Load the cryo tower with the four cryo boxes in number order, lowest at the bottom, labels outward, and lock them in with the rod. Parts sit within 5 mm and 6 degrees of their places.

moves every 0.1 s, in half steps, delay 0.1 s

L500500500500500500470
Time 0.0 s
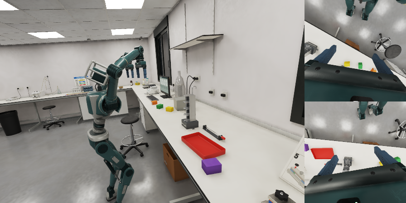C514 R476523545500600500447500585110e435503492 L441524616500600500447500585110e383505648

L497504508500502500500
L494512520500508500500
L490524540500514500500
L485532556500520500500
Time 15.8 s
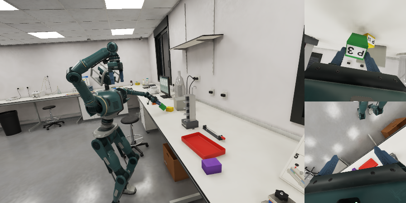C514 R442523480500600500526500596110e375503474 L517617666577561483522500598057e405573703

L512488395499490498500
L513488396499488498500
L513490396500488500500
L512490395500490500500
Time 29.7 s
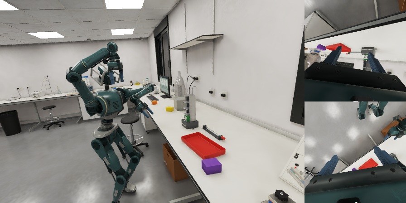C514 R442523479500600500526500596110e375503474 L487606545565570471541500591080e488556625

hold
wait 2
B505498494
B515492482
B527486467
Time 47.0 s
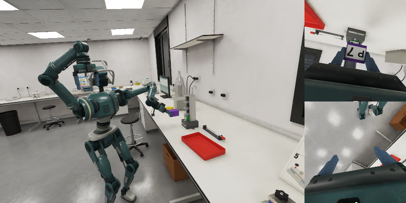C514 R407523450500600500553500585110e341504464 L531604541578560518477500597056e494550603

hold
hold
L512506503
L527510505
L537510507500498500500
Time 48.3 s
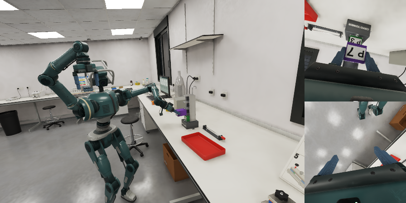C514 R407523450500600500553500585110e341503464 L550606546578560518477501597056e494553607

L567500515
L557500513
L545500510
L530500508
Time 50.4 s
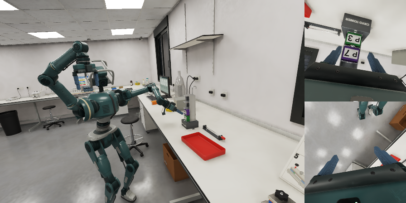C514 R406523450500600500553500585110e341504464 L553607551579559515480501598080e493554613

L486512606501522502500e450522632
L489510607501522502500
L488508605500522500500
L490510604500522500500
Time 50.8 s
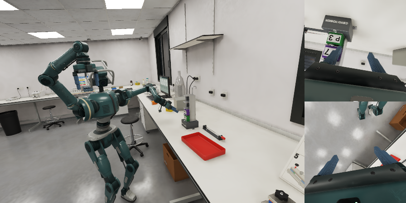C514 R407523450500600500553500585110e341504464 L549609573580560504496500600080e483558641

L491510606500522500500
L490508604500520500500
L489508607500522500500
L489508607500522500500
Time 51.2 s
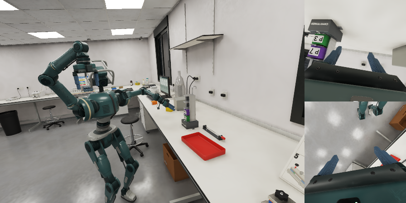C514 R407523450500600500553500585110e341504464 L546611595579560491512500599080e463571663

L490510609500522500500
L490510604502522499500
L491510606502522499500
L489510607500522500500
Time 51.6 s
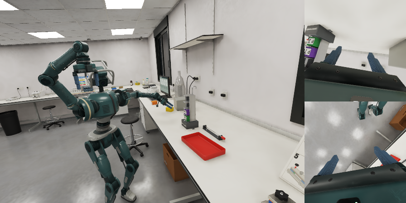C514 R407523450500600500553500585110e341504464 L544613618577560478528500596080e440580673

L490508609500520500500
L489508607502520499500e460516504
L489508607502522499500e477530498
L488508605500524500500e488534494
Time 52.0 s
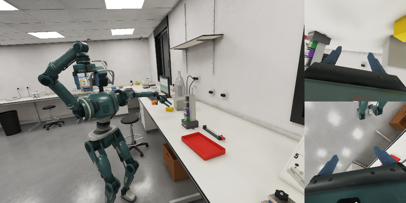C514 R407523450500600500553500585110e341504464 L541615641572561467542500591080e428582675

L487510604500524500500e505528493
L487510604502522499500
L488508596502520499500
L490506587502518499500
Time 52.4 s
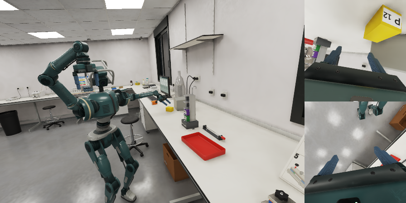C514 R407523450500600500553500585110e341503464 L538617663566560455556500583080e429588674

L493506570502514499500
L495504551500510500500
L497502530500506500500
hold
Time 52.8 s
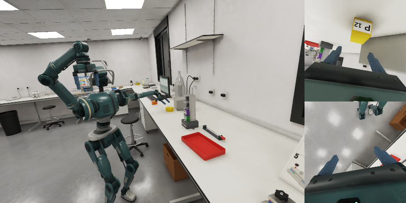C514 R407523450500600500553500585110e341504464 L536618678561560448565500576080e436587673

L499500503
hold
hold
hold
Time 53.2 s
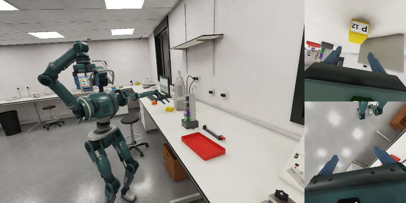C514 R407523450500600500553500585110e341503464 L536618680560560447566500575080e437586672

L502500499
L504500498
hold
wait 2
L502514499
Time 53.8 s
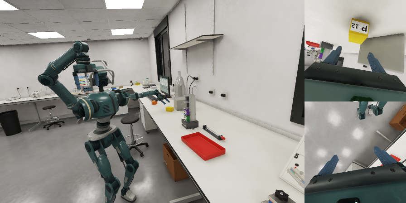C514 R407523450500600500553500585110e341503464 L536618680560560447566500575080e438586672

L503528496
L503546496
L501558497501500502490
L502562499
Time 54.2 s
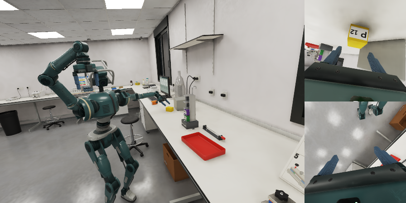C514 R407523450500600500553500585110e341503464 L537625679560560447566500575080e438588672

L502560499
L500548500
L500532500
L500516500
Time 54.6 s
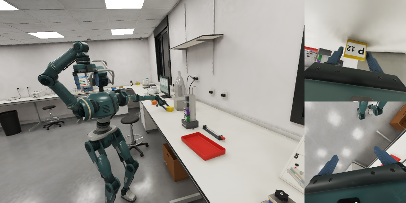C514 R407523450500600500553500585110e341503464 L537636679560560447566500575070e440591670

hold
hold
L500500500500500500474
hold
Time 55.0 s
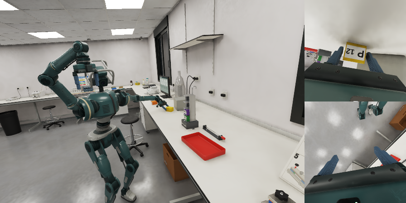C514 R407523450500600500553500585110e341503464 L537638679560560448566500575069e441592670

hold
hold
hold
hold
L500486500
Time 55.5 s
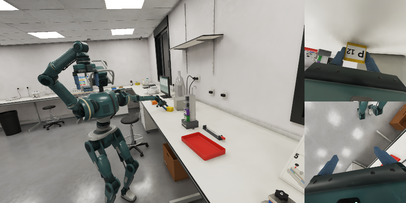C514 R407523450500600500553500585110e341503464 L537638679560560448566500575056e441592670

L499468498
L500446496500498500500
L500432487
L500430462500492500500
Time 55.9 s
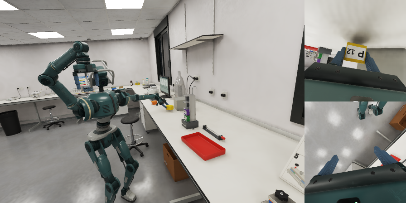C514 R407523450500600500553500585110e341503464 L537630678560561448565500576056e439590671

L499440434497488499500
L499456414497484499500
L497470402499482498500
L497476395500480500500
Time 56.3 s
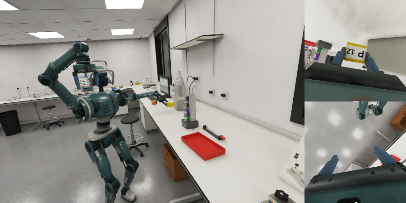C514 R407523450500600500553500585110e341503464 L537619664565561455557500582056e430587674

L497478395498480501500e475476508
L497478397497482499500
L497478395497482499500
L497478395498480501500e521464503
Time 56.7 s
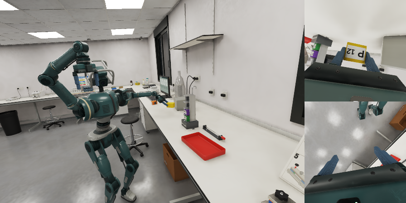C514 R407523450500600500553500585110e341504464 L537614643571560465545499589056e424582675

L497480395498480501500e537478498
L497480397498480501500e549498492
L497478402498480501500
L499476401499480498500
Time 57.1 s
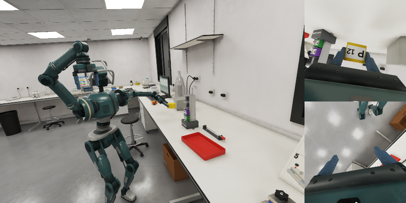C514 R407523450500600500553500585110e341504464 L537610620575561475531500595056e431577675

L497478402499480498500
L498476399500480500500
L496478400500480500500
L497478397500478500500
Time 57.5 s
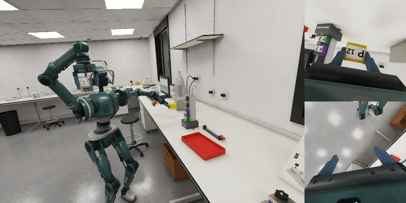C514 R407523450500600500553500585110e341503464 L536605599578560486517500599056e449574670

L496480400500478500500
L496478400500480500500
L496478400500480500500e600454393
L496478398500480500500
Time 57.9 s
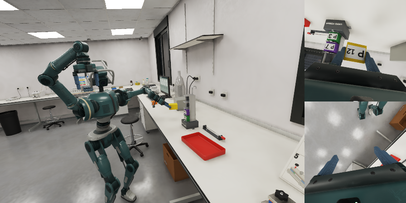C514 R407523450500600500553500585110e341503464 L536600578580560499502500600056e473566655

L496476400499480498500
L496478398500480500500
L496480402500482500500
L495482411500484500500
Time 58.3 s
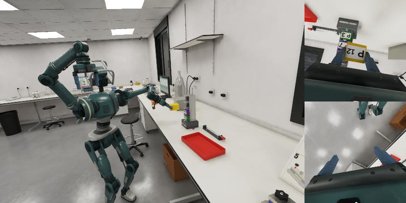C514 R407523450500600500553500585110e341504464 L535596556579560511486500599056e489557629

L496484427499486498500e518480403
L498486445499490498500
L498490463499494498500
L499496480
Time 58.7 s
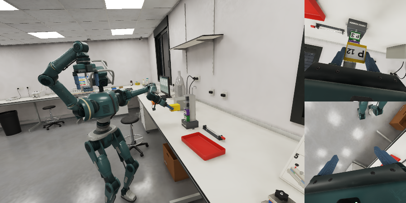C514 R407523450500600500553500585110e341504464 L535593542578560518477500597056e494554608

hold
L500498500500500500500
hold
L501498502
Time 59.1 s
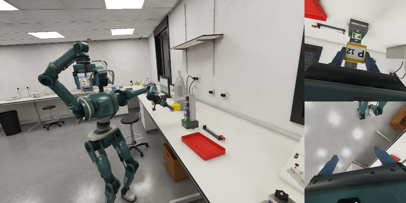C514 R407523450500600500553500585110e341504464 L534592541578560519476500597056e494553605

L511498508500498500500
L523494516
L532496516
L537498513
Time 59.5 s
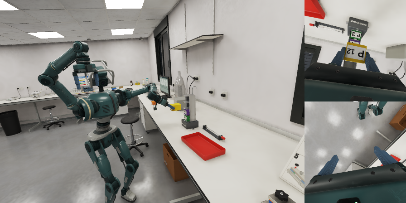C514 R407523450500600500553500585110e341504464 L538592543577560519476500597056e494554606

L543500511502500499500
L547500511
L552500511
L560500514e500500504
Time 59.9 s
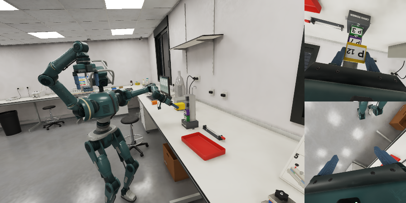C514 R407523450500600500553500585110e341504464 L547592545577560520476500597056e494555608

L568500516e500502504
L573500518e500500500
L563500516e501504497
L552498511
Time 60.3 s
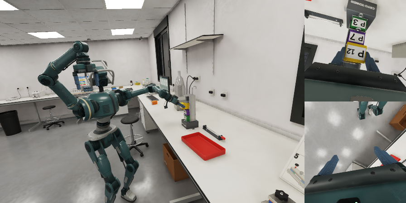C514 R407523450500600500553500585110e341504464 L562592549577560520475499597056e494555609

L537500507
L525500506
L512500503
hold
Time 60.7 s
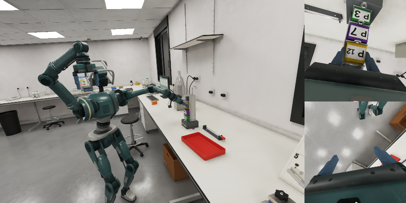C514 R406523450500600500553500585110e341504464 L568592551577560520476499597056e495556608

hold
hold
L502500499
hold
hold
hold
L500500500
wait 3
L500500500500500500515
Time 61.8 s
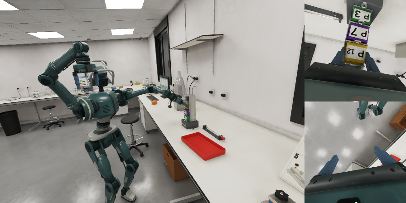C514 R407523450500600500553500585110e341504464 L568592551578560520476500597056e495556608

L503500501500500500510
hold
L502500499
L499500498500500500514
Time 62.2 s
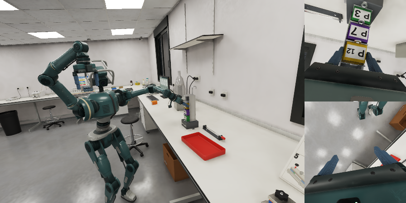C514 R406523450500600500553500585110e341504464 L569592551578560520476500597066e495556608

L485500496
L467500491
L446500488
L434502492
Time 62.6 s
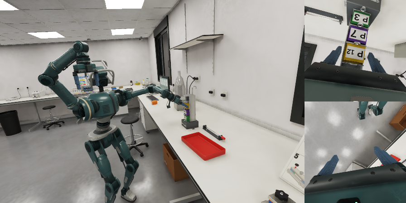C514 R407523450500600500553500585110e341504464 L564592549578560520476500597080e495556608

L433506521
L442510554e488500563
L461512585e480506587
L478516602e471512598
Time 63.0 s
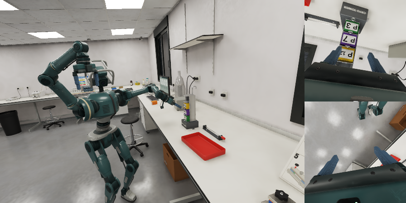C514 R407523450500600500553500585110e341504464 L551593555578560519476500597080e493556616

L485518609e462514602
L485516607499500503500e454518599
L485516607
L484514605
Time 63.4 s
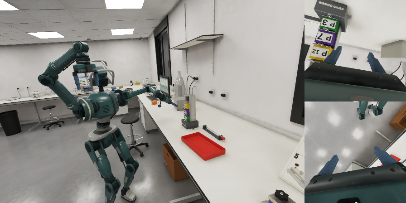C514 R407523450500600500553500585110e341504464 L547597578577560519476500597080e486559637

L484516605
L486514606
L486516606
L486516604
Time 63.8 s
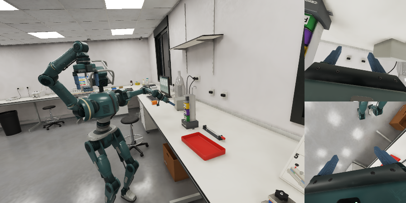C514 R407523450500600500553500585110e341504464 L544600601577560519476500597080e471566656

L484516605
L484514605
L486514606
L486516606500500500500e407536533
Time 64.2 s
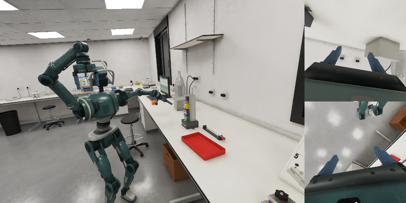C514 R407523450500600500553500585110e341504464 L540603623577560519476500597080e452573669

L485516607e408532526
L484516605e414524519
L485516607500500500500e420516514
L486514606e426516508
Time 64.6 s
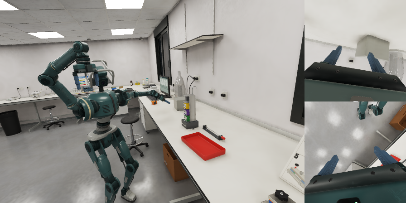C514 R407523450500600500553500585110e341504464 L537606646577561519476500597080e433579675

L486514604
L485514607
L486516604
L486514604499500498500
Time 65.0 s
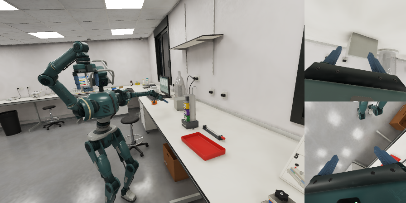C514 R407523450500600500553500585110e341503464 L533610668577561519477500597080e420581676

L486516604e469498499
L485514607e479502499
L485514607e487496500
L485514607e496498500
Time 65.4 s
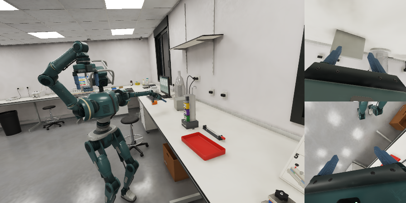C514 R406523450500600500553500585110e341504464 L530613691578560518477501597080e413581676

L486514604e504504500
L486514604e515514499
L486516604e523522498
L486516602
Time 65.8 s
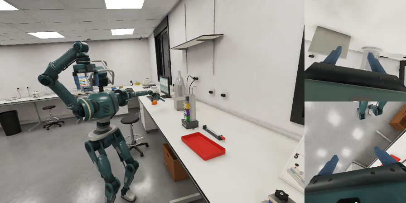C514 R407523450500600500553500585110e341504464 L527616713578560518477501597080e414581676

L488512590
L488508577
L492506557
L496506537
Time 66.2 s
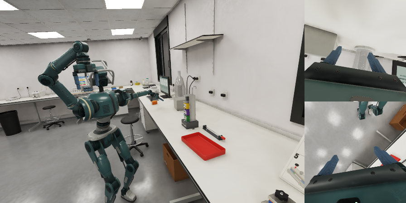C514 R407523450500600500553500585110e341504464 L524619731578560517477501597080e421586675

L498504519
hold
hold
hold
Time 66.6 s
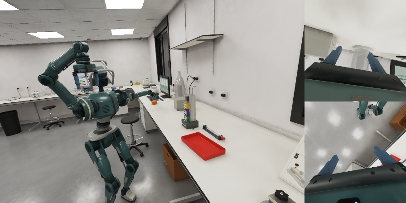C514 R407523450500600500553500585110e341504464 L523619734578560518477501597080e425586675

hold
hold
L499500503
hold
hold
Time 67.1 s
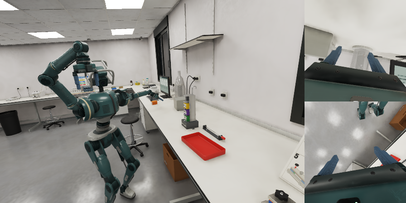C514 R407523450500600500553500585110e341504464 L523619734578561518477501597080e425586675

hold
B497503506
B489509521
B478516539
B471521550
